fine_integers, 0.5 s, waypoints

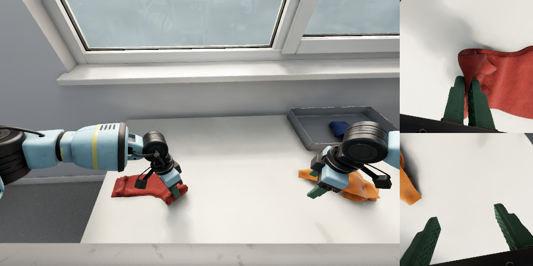R 372 -356 902, 0 0 -100, -87 49 0, 70. L 375 87 820, -28 -21 -94, 73 58 -35, 7. Base. Head 0 48. Camera 155 0 1380, 67 0 -74, 0 -100 0
37238,-35639,90220,15885,-27099,12,7038,37545,8696,81984,-12790,-26493,4664,685,0,0,0,4,8371

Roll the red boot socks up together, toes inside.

37240,-35628,90218,15906,-27087,6,7037,38684,9567,82067,-11910,-24622,8153,454,-15,11,0,5,8358
